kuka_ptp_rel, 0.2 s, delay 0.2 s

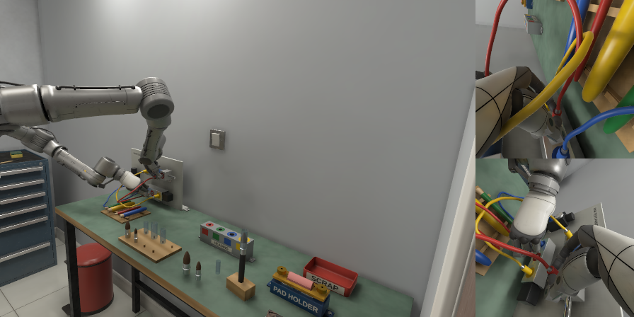R joints 93 44 -118 97 36 -8 32, 711 -41 168, 40 -5 -91, 12 99 0, 2, tips 18 38 122, 19 63 123, 7 49 67, -11 47 60. L joints 54 40 -86 90 -1 -21 14, 705 39 60, 73 2 -68, -2 100 1, 2, tips 18 -37 121, 19 -62 124, 7 -49 68, -11 -47 60. Torso joints 809. Base. Camera -88 -1095 567, 79 58 -22, 60 -80 6

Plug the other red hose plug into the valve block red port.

R: PTP_REL {A1 0.42, A2 -0.54, A3 -0.67, A4 -1.02, A5 0.65, A6 0.92, A7 -0.11}
R: GRIP(0.0)
L: PTP_REL {A1 -0.19, A2 -0.47, A3 0.62, A4 -0.96, A5 -0.49, A6 0.17, A7 -0.18}
L: GRIP(0.0)
